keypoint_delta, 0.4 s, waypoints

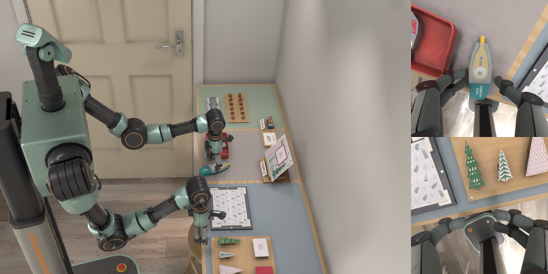R 14 1270 927, 10 100 2, -16 4 -99, 43, tips 0 -30 129, 12 29 130, -12 30 130. L 53 1288 1297, 0 100 0, 35 0 -94, 51, tips 0 35 145, 12 -33 146, -12 -33 146. Base. Camera 2111, 1 66 75, 100 -1 0

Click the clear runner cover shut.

R500500500499500496501500505t500500500i500500500m500500500 L511501503491500526511500475t500484500i500515500m500515500
